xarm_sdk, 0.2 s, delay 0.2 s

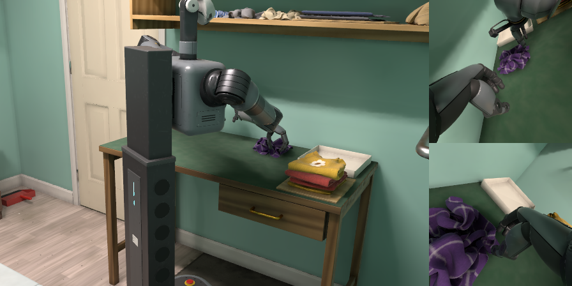R 593 84 46, 1 0 -100, 61 -79 0, 35, tips 17 21 124, 26 72 125, 6 72 124, -15 72 121. L 519 362 131, 0 0 -100, -78 63 0, 34, tips 17 -21 123, 26 -72 124, 6 -72 125, -15 -73 121. Base. Camera -755 -1310 637, 55 78 -29, 82 -57 3
right.set_servo_cartesian([593.3, 84.1, 46.0, 180.0, -0.4, 37.6])
right.set_gripper_position(306)
right.move_thumb(16.8, 21.0, 123.9)
right.move_index(25.8, 72.1, 124.9)
right.move_middle(5.6, 72.0, 124.4)
right.move_ring(-14.8, 72.0, 121.1)
left.set_servo_cartesian([519.0, 361.8, 130.5, 179.9, 0.2, -129.0])
left.set_gripper_position(300)
left.move_thumb(16.7, -21.3, 123.3)
left.move_index(25.8, -71.5, 124.5)
left.move_middle(5.6, -72.0, 124.9)
left.move_ring(-14.9, -72.5, 121.2)
base.move(0.0, 0.0, 0.0)

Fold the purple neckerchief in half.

right.set_servo_cartesian([594.5, 79.1, 27.0, 180.0, -0.4, 37.7])
right.set_gripper_position(304)
right.move_thumb(16.9, 21.1, 124.0)
right.move_index(25.5, 72.3, 124.9)
right.move_middle(5.6, 72.2, 124.5)
right.move_ring(-15.1, 71.9, 121.1)
left.set_servo_cartesian([519.2, 361.7, 130.4, 179.9, 0.2, -129.0])
left.set_gripper_position(301)
left.move_thumb(16.7, -21.1, 123.4)
left.move_index(25.9, -71.7, 124.5)
left.move_middle(5.6, -72.0, 125.0)
left.move_ring(-15.1, -72.8, 121.3)
